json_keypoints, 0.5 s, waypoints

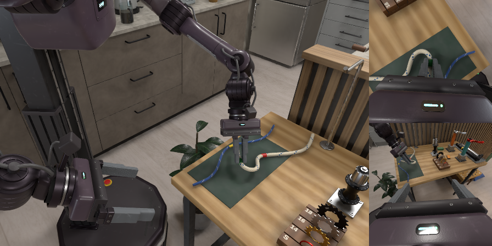R 286 -444 224, 83 33 -46, 42 -90 13, 110. L 528 -173 53, 6 -53 -85, -99 -12 0, 11. Camera 391 -772 643, -4 79 -61, 100 5 0
{"right": {"points": [186.6, -483.3, 279.0, 258.1, -385.7, 215.7, 313.3, -502.3, 232.0]}, "left": {"points": [520.0, -109.4, 154.4, 512.2, -174.3, 52.6, 543.1, -170.7, 52.7]}}

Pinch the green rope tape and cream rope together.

{"right": {"points": [186.3, -482.5, 279.1, 257.9, -385.1, 215.7, 313.1, -501.7, 232.3]}, "left": {"points": [578.7, -45.6, 314.8, 590.8, -111.2, 214.5, 610.1, -104.5, 214.5]}}
